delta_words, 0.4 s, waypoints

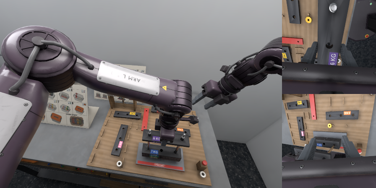R 260 405 350, -34 92 18, 93 36 -8, 58. L 98 506 250, 0 100 2, -15 2 -99, 50. Base. Camera 761, 0 70 71, 100 0 0

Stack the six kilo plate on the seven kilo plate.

R right 0 L left 1 down 73 near 1 tipaway 3 tipright 1 close 10 B500500500
